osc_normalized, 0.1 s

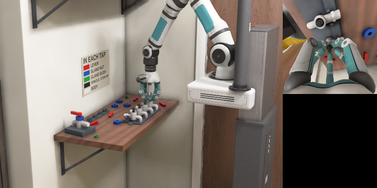R 494 -106 68, 2 -2 -100, 39 -92 2, 29, tips 0 -22 147, 21 -6 146, 13 18 146, -13 19 146, -21 -7 146. Base. Camera -485 1873 666, 45 -86 -25, -89 -46 0

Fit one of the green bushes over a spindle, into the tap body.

[0.019, -0.008, 0.046, 0.000, 0.000, 0.000, 0.63, 0.000, 0.000, 0.000, 0.000, 0.000, 0.000, 0.000, 0.000, 0.000, 0.000, 0.000, 0.000, 0.000, 0.000, 0.000, 0.000, 0.000, 0.000]
